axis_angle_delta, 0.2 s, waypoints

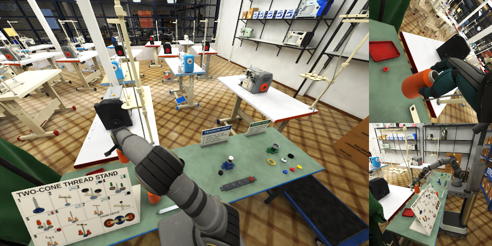R 540 301 219, 0 0 -100, 91 41 0, 43, tips 13 14 104, 18 72 107, 3 68 106. Base. Camera 19 129 775, 71 -27 -64, -36 -93 0

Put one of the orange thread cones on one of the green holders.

position: -0.8 -1.3 3.9; rotation: 0.00 0.00 -1.00 9.0; gripper: 2.8; thumb: -0.1 1.6 -0.3; index: 0.0 -0.2 0.0; middle: 0.1 -1.4 -0.3
base: 0.0 0.0 0.0
